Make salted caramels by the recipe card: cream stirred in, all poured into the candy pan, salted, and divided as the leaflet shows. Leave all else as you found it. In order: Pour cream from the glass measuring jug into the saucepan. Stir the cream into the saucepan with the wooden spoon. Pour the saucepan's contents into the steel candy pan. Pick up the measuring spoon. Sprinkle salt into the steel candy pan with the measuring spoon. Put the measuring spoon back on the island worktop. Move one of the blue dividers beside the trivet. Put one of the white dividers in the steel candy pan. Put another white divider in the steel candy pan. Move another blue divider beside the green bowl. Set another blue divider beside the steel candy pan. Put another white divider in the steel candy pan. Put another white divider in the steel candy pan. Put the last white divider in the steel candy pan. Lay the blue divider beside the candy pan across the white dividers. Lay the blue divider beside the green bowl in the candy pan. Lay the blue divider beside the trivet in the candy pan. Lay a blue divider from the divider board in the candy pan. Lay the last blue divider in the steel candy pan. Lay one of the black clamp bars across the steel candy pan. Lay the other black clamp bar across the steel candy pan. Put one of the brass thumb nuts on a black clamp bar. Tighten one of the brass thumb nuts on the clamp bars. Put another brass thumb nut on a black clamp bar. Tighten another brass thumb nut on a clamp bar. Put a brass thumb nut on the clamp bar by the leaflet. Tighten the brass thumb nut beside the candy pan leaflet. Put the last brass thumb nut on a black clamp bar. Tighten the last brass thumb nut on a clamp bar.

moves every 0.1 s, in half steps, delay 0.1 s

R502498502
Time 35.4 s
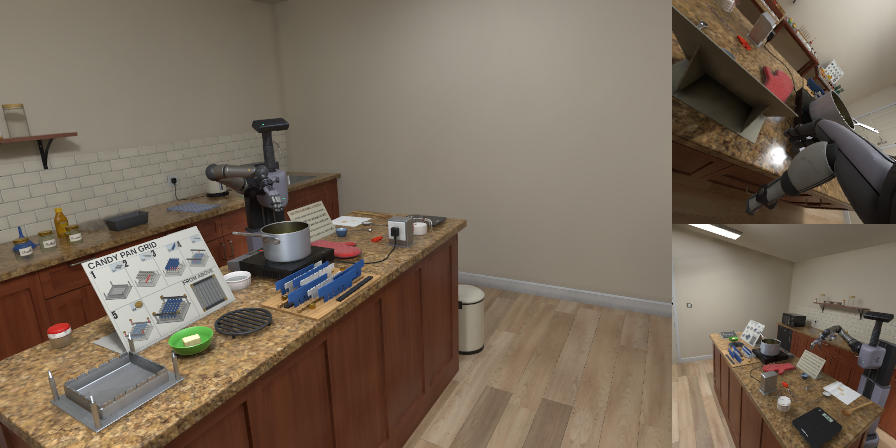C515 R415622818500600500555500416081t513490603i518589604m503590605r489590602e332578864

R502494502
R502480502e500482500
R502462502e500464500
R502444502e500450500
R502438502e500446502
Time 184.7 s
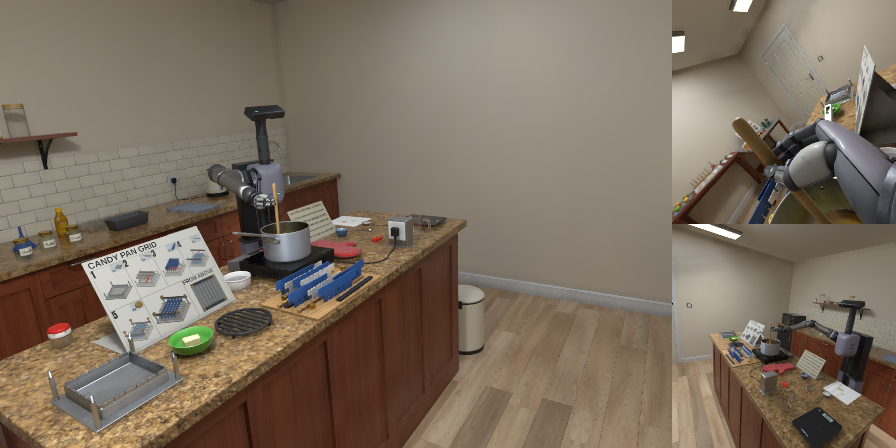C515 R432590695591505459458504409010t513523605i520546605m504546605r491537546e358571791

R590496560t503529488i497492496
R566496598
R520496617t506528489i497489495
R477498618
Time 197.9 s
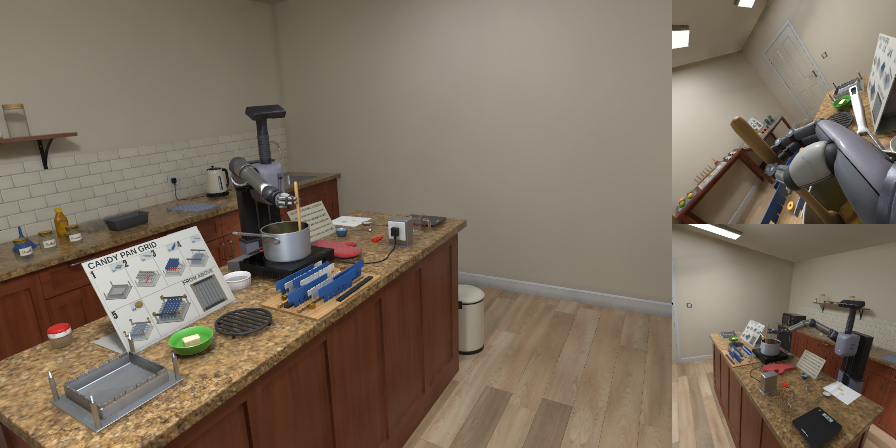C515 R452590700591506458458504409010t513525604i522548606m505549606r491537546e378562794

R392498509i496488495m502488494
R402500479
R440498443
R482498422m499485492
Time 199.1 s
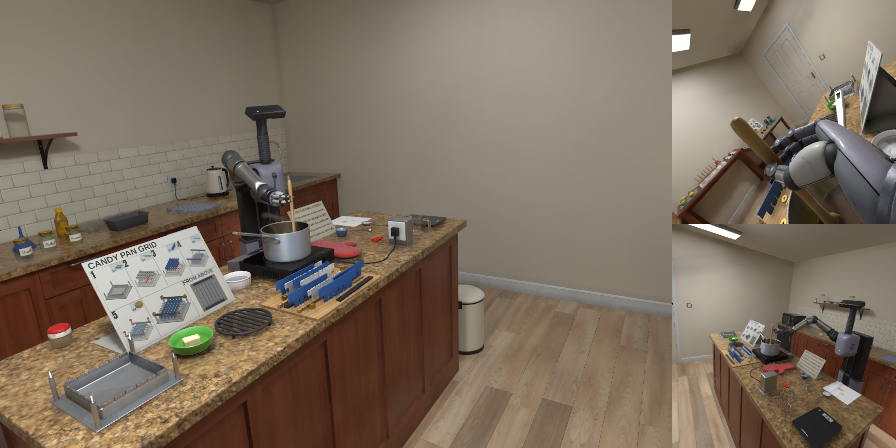C515 R445590711591506458458504409010t513525605i522547605m505548606r491537546e371554798

R391498527m498485492
R391498480
R417500433i495488495m497484491
R452500400
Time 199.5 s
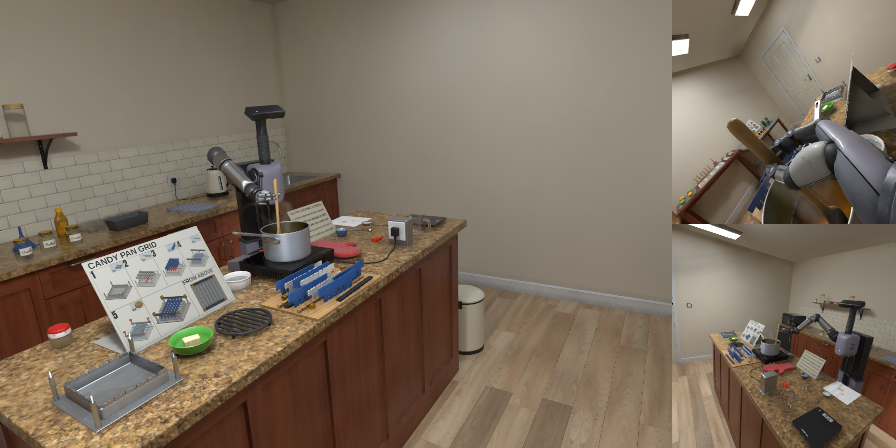C515 R427590718591505458458504409010t513525605i522546605m509548605r491537546e353551802

R498500385
R538498387i497485494m500488494
R576498408i497484493m502490495
R602498432
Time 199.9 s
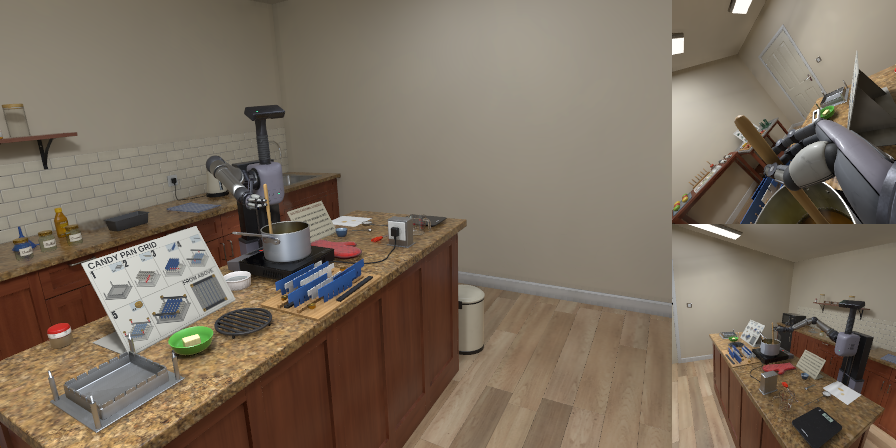C515 R424590698591506459459504409010t514525605i521548606m502546605r491537546e356562795

R618498466i495487494m501489494
R627498497m499486492
R623496539
R605496573i497485493m501487493
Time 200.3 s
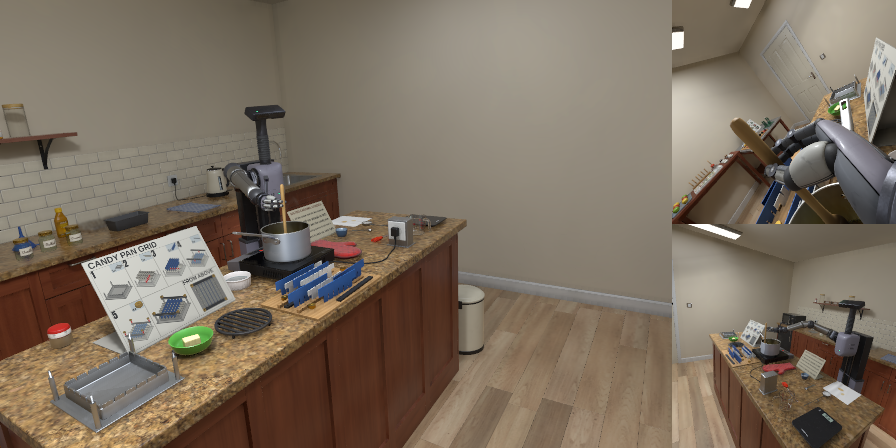C515 R443590689591506459458504409010t512525605i520547606m504547605r491537546e377570791

R559496603m502490495e530420541
R514496618m501489494
R463498617i495489495m498485492
R432498605
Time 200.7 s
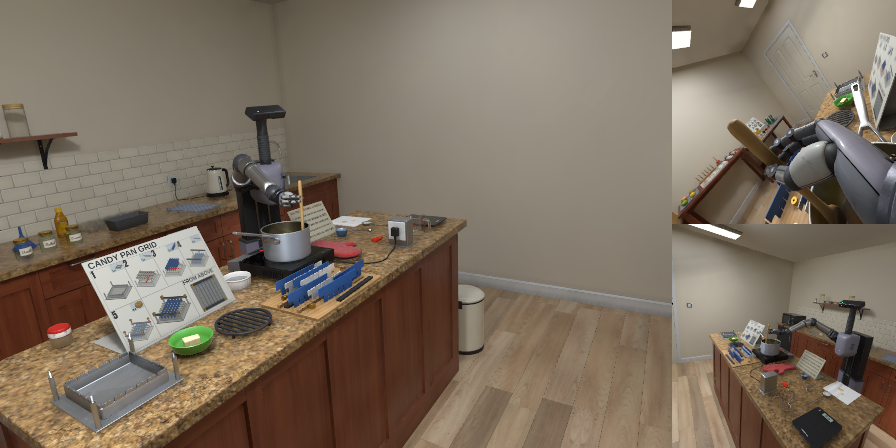C515 R456590705591506458458504409010t512525605i523546605m505548606r491537546e384559797

R405498578
R398498555t504527489i496486494m499486492
R426498532
hold
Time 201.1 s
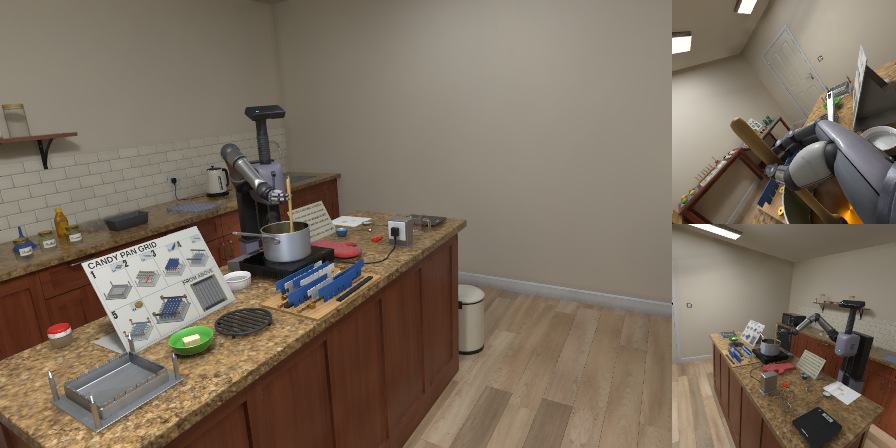C515 R441590719590506458457503410010t512525605i520547605m505548605r491537546e369548803

hold
R504498502
hold
hold
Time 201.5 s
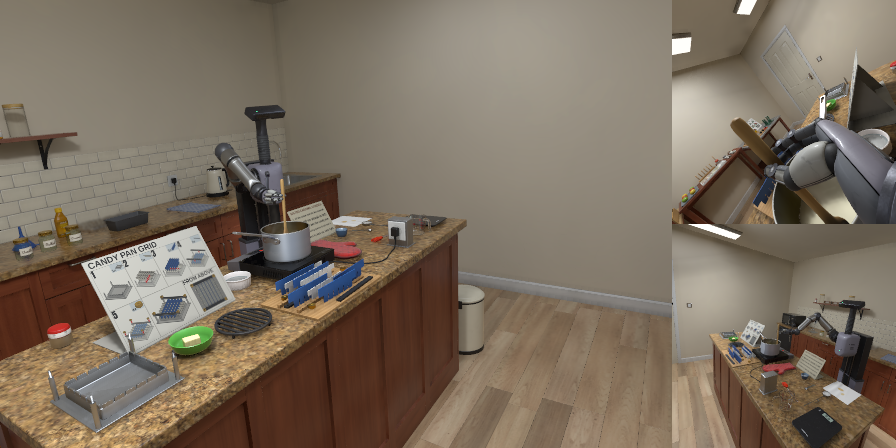C515 R437590721591506458458504409010t513525605i520547605m505547605r491537546e364547804

R500498504
hold
hold
R494498501
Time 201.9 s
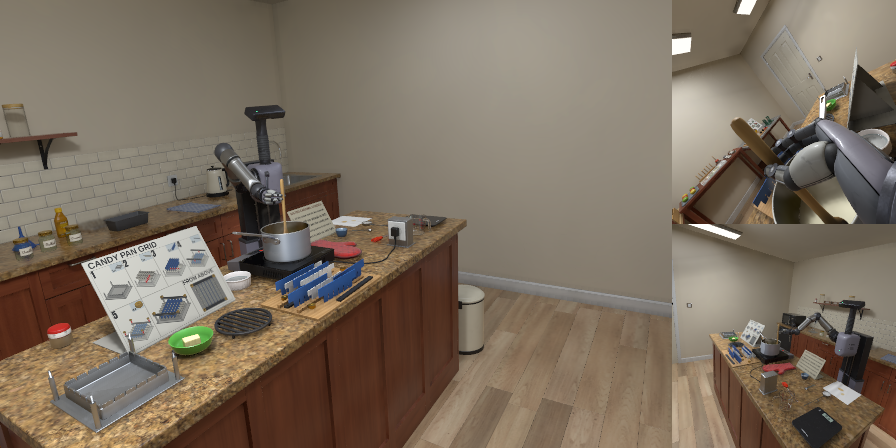C515 R436590721591506458458504409010t513525605i520547605m505547605r491537546e364547804

R457498489
R420498473e438514499
R410498440e437530487
R429496412e461548474
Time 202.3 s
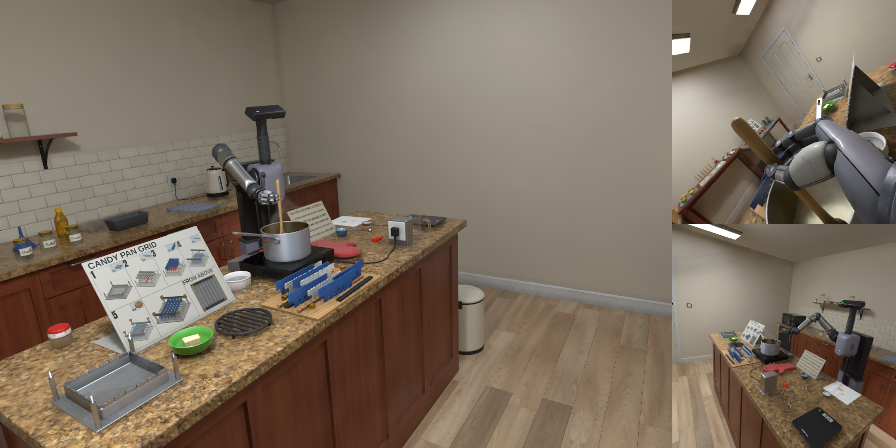C515 R430590719591506458458504409010t513525605i520547605m505547605r491537546e358548803

R473500391i497485493m500487494e506560458
R518500385
R561498398
R591498419i494489495m496484491
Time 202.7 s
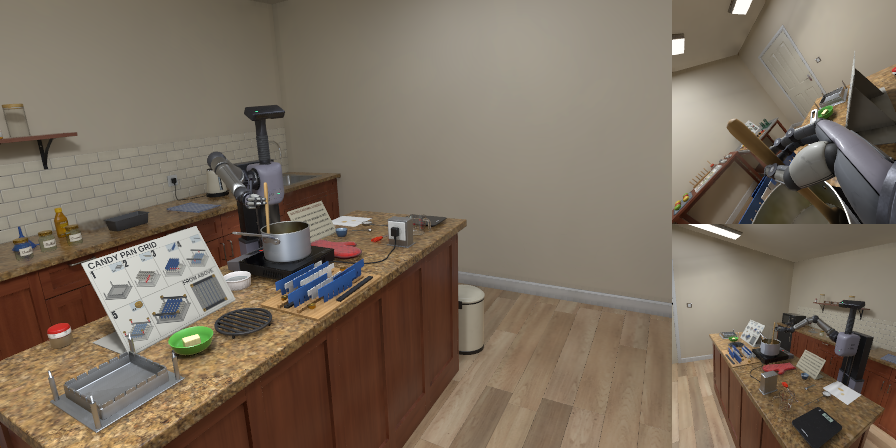C515 R422590701591506459459504409010t513524605i524546605m508548606r491537546e357557797

R612498450
R623498479
R624496525t504527489i495486494m499487493
R606496566
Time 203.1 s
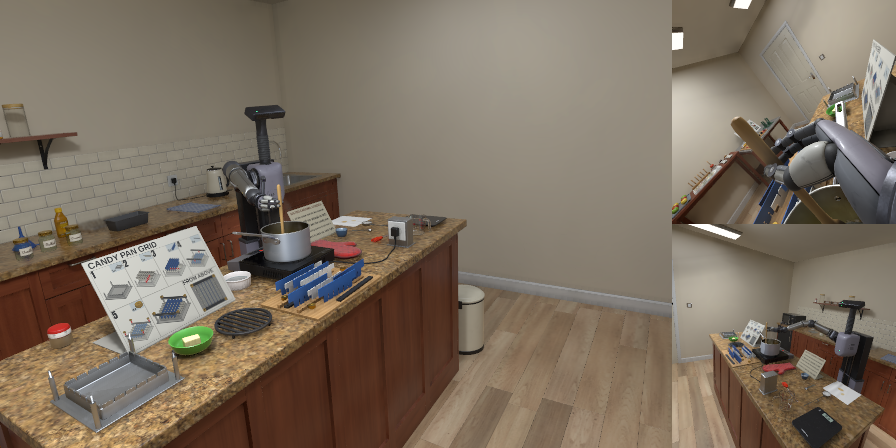C515 R440590689591506459458504409010t513524605i521547605m504547605r491537546e376568792

R548496594i496485493m501489494
R483496603t502527489i497483492m503492496e472408539
R428496589t501527489i499481491
R400498566
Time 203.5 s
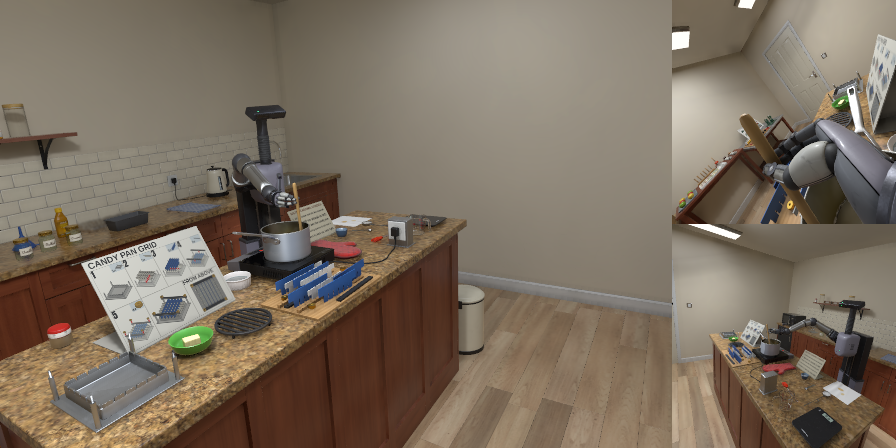C515 R451590702591506458458503409010t515524605i518548606m503545605r491537546e382558797

R392500535i494488495m500487493
R391500506
R402498472i496486493m498486492
R428498444i498485492m496485491
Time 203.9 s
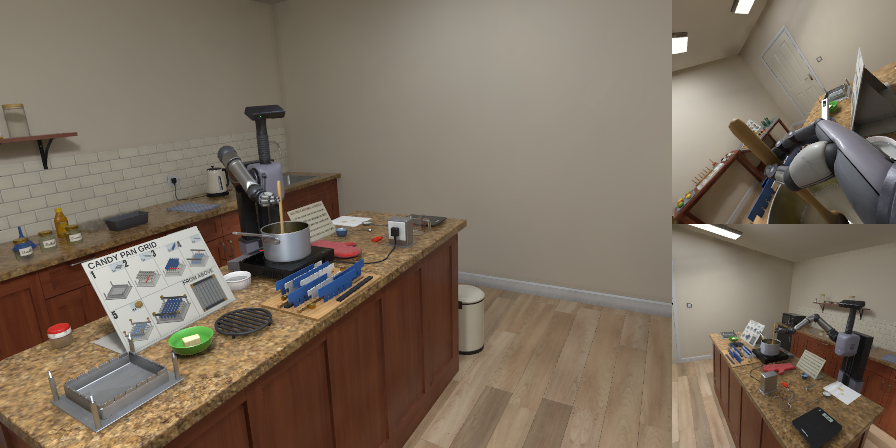C515 R432590710591506458458504409010t512524605i519547605m508547605r491537546e365550800

R488498440
R551498457m499488493
R595498498t504529489i495490496m500489495
R602498539t505530488i495492497m499489494e583480511
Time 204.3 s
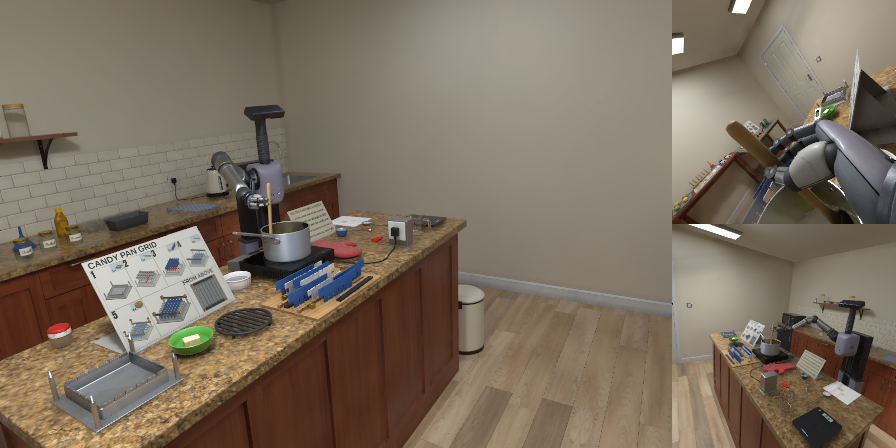C515 R426590700591506459458504409010t512523605i523544604m505546604r491537546e362556797

R578496577m498487493e559456528
R542496597i495487494m501488494e528446539
R490496597
R454498578t504528489i496485493
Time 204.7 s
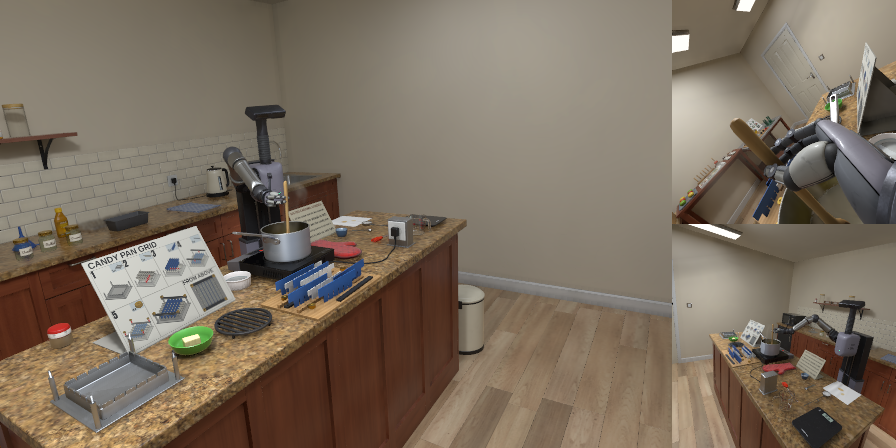C515 R441590710591505458458504409010t513524605i521547605m504547605r491537546e374550801

R446498512t504527489i498484492m499487493
R467498450
R507500412
R546500406t502528489i498485493m497487492
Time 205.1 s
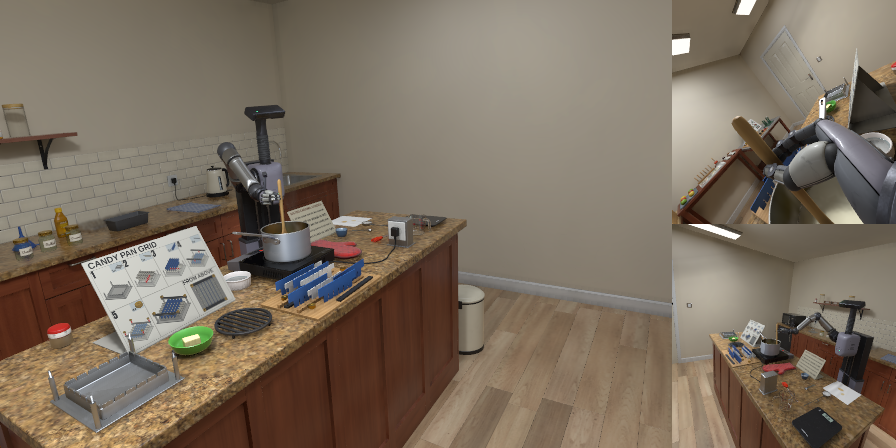C515 R434590715591505458458504409010t514524605i519546605m508546605r491537546e367548803

R577498420
R591498443i497486494m499488494
R597498496i495489495m503493497
R585498547e572486524
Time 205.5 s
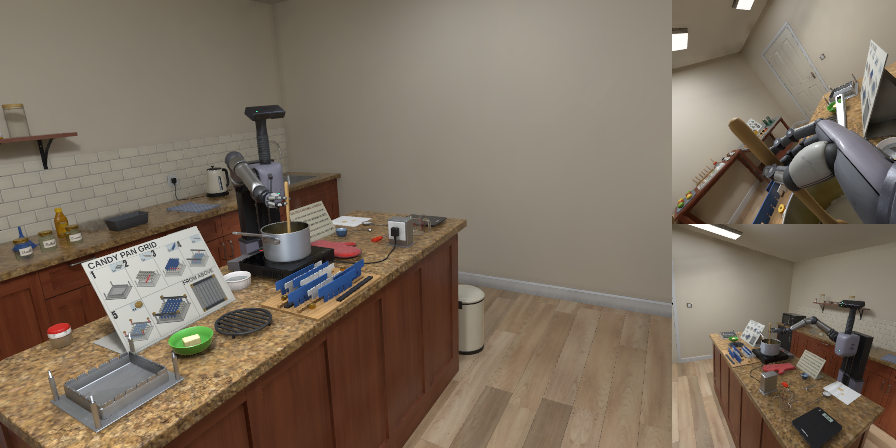C515 R445590700591506459458504409010t513523605i523544604m502545604r491537546e378558796

R531496584t503529488m499487493e522444539
R466494595
R413496581t504528489i496486494m500487493
R387498558
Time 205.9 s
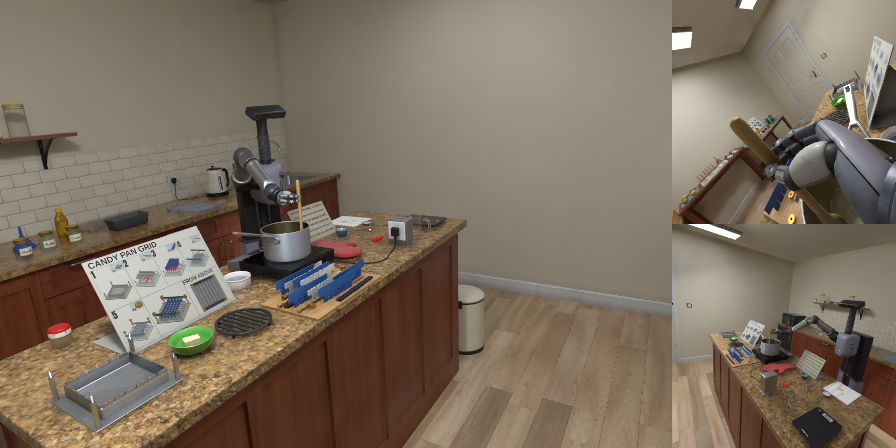C515 R452590710591506458458503409010t513524605i521547605m503547605r491537546e384552801

R380500528t503527489i496485493m502489494
R381500499t502527489m504491496
R396498459i498483492m503490495
R419498425t501527489i500482491
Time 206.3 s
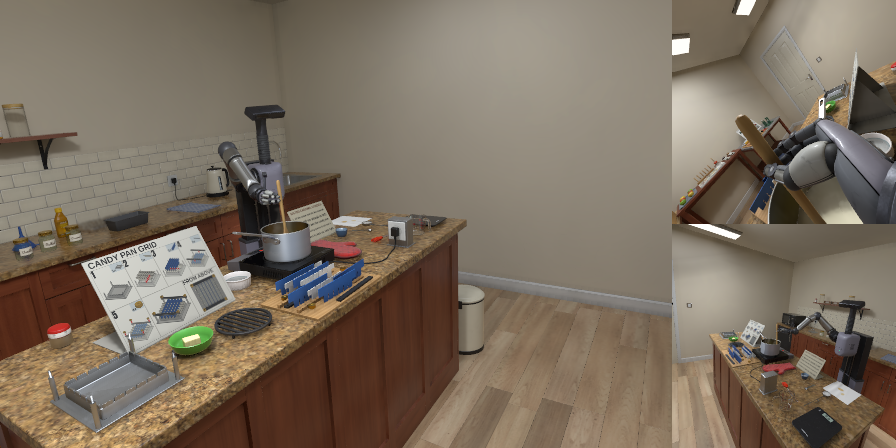C515 R431590717591506458458503409010t513524605i516547605m503546605r491537546e365546804

R467500398m500489494e494560459
R516500389i498483492e542570450
R563498400i496488494e580572452
R593498421
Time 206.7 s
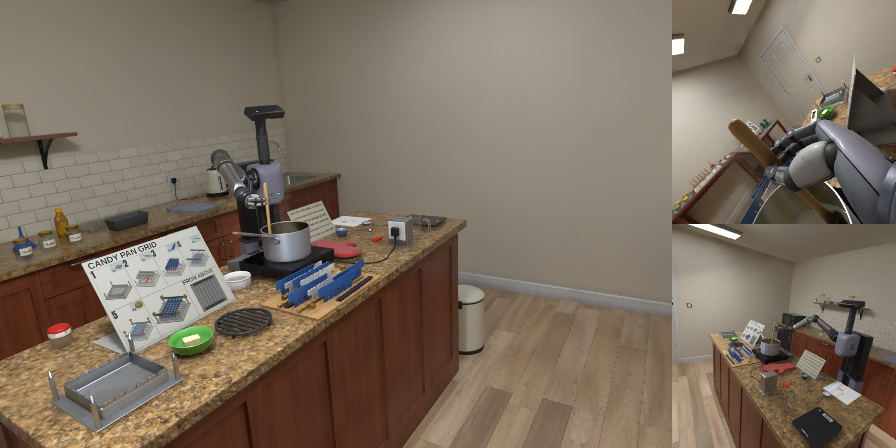C515 R423590700591506459458504409010t511523605i521545604m505547605r491537546e361555798

R614498454
R624498483t504528489i497487494
R626496523
R616496559i499485493
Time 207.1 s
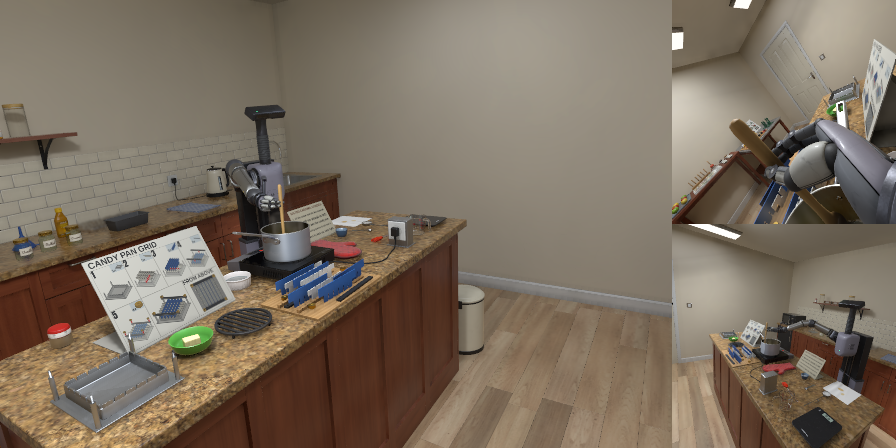C515 R440590689591506459458504409010t511524605i518546605m505547605r491537546e379567792

R579496593i500483492
R536496614
R483496619e486400555
R444498613i497488495e458408550
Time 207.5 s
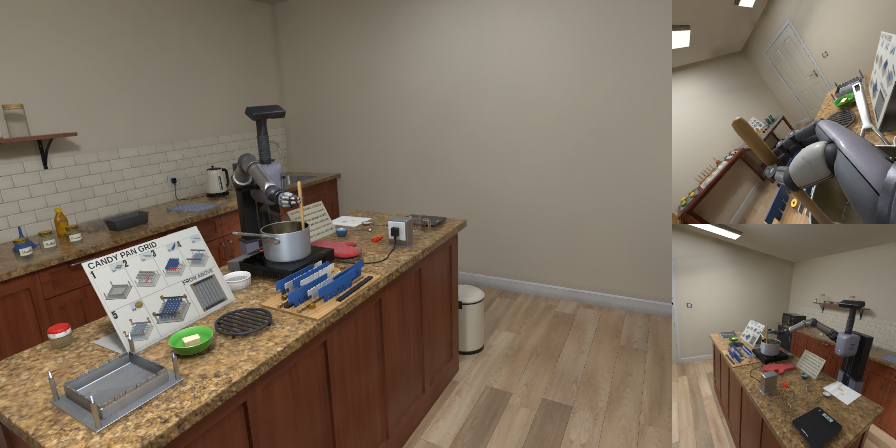C515 R456590702591506458458504409010t512523605i520545605m505546605r491537546e390558799

R412498589i496491496
R402498566
R429498541t504529489i497488495
R466500520i498487494
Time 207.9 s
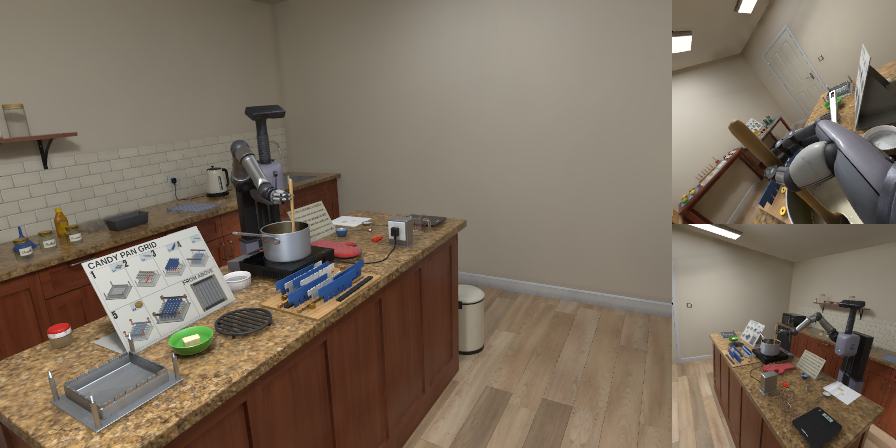C515 R443590719590506458457503410010t511523605i519546605m505546605r491537546e380544807

hold
hold
Ri496489495m499487493
hold
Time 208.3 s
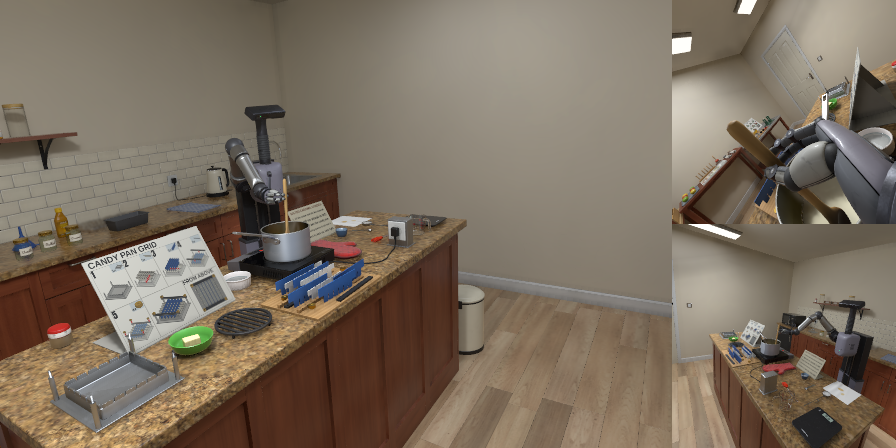C515 R439590721591506458458504409010t511523605i522545605m505547605r491537546e376543807

Rt506529488m501488494
Rm503491495
hold
R502496502i496488494m499487493
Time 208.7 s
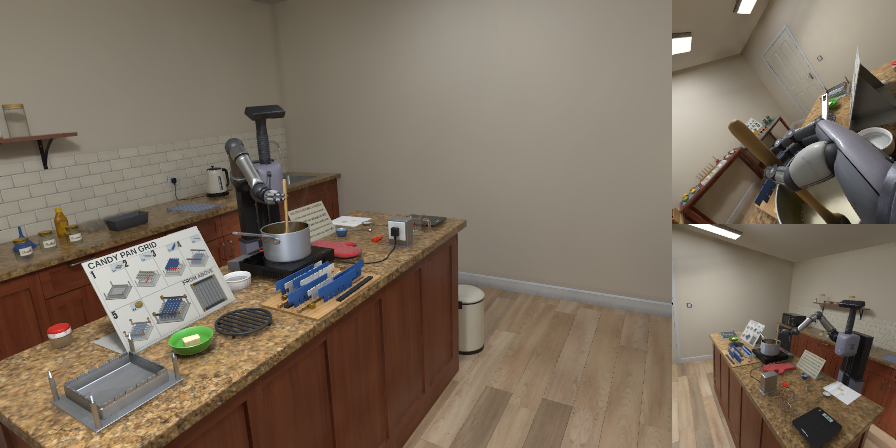C515 R438590721591506458458504409010t512524605i521546605m505547605r491537546e376543807

R497482488
R495466469
R492452459
R494448457
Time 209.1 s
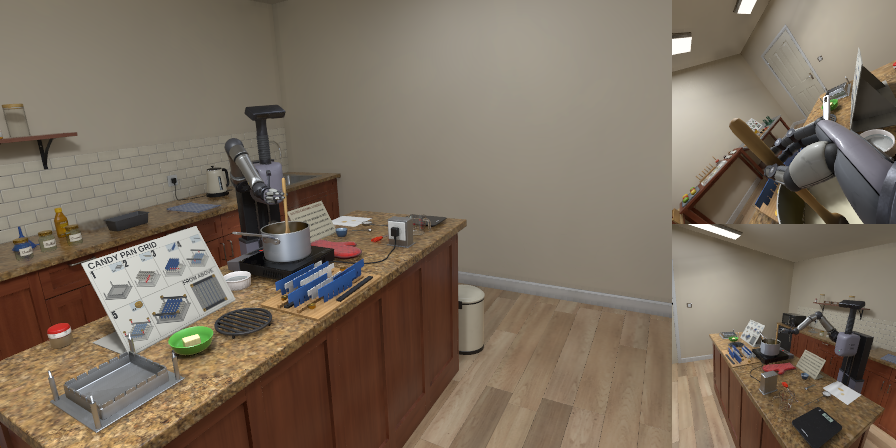C515 R438588719591505458458504409010t512524605i522546605m506547605r491537546e375543807

R496442461
R500438466
R501434472
R502432478
